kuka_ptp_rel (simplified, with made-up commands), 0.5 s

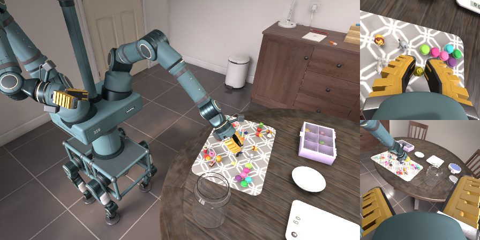R joints 26 -20 -4 139 77 54 29, 400 -249 375, 77 59 -24, 64 -66 40, 87. L joints -26 63 -38 82 130 2 76, 772 151 78, 71 7 -70, 21 -97 11, 17. Torso joints 20. Camera 1011 -556 784, -48 62 -62, 79 61 0

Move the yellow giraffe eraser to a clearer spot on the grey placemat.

R: PTP_REL {A1 -0.03, A2 -0.03, A3 0.03, A4 0.13, A5 0.09, A6 -0.08, A7 -0.14}
L: PTP_REL {A1 -7.26, A2 5.22, A3 -13.07, A4 14.68, A5 12.20, A6 19.49, A7 -7.15}
L: GRIP(14.8)
